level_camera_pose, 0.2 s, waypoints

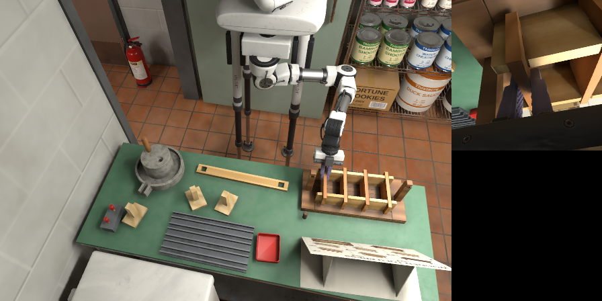R 330 1224 708, -8 90 -44, 99 0 -17, 11. Base. Camera 1321, -5 82 57, 100 6 0
R582806427492590456599500483011 B500500500

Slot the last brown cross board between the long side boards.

R582809427492590456599500483001
